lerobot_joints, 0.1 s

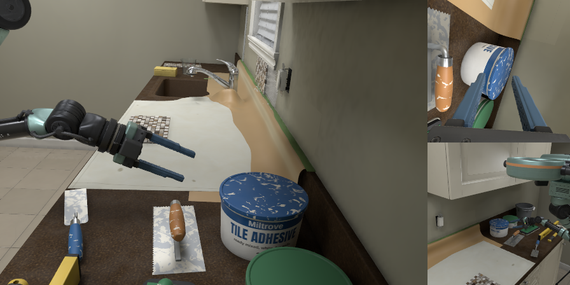R joints 128 41 -109 123 56 -39 65, 481 -169 155, 90 13 -41, 38 19 91, 45. Torso joints 711. Camera 513 -819 467, 4 93 -37, 100 -2 6
{"j1.pos": 128.2, "j2.pos": 41.2, "j3.pos": -109.0, "j4.pos": 122.8, "j5.pos": 56.3, "j6.pos": -38.7, "j7.pos": 64.6, "grip.pos": 56, "t1.pos": 710.9}

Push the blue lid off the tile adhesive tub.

{"j1.pos": 133.0, "j2.pos": 34.1, "j3.pos": -113.8, "j4.pos": 116.0, "j5.pos": 54.8, "j6.pos": -28.8, "j7.pos": 64.4, "grip.pos": 56, "t1.pos": 711.0}
